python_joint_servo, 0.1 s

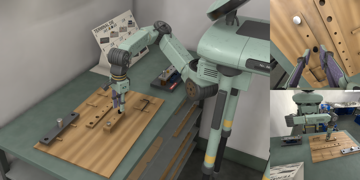R joints 35 110 -74 126 -65 91 29, 529 197 928, 0 -1 -100, 90 -43 1, 28. Torso joints 604. Base. Camera -77 1091 1707, 43 -72 -54, -86 -51 1
arm.servo_j([0.606, 1.925, -1.296, 2.193, -1.130, 1.584, 0.512])
arm.gripper.move(0.028)
torso.move(0.604)
base.move(0.000, 0.000, 0.000)

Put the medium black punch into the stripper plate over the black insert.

arm.servo_j([0.611, 1.918, -1.299, 2.196, -1.136, 1.576, 0.509])
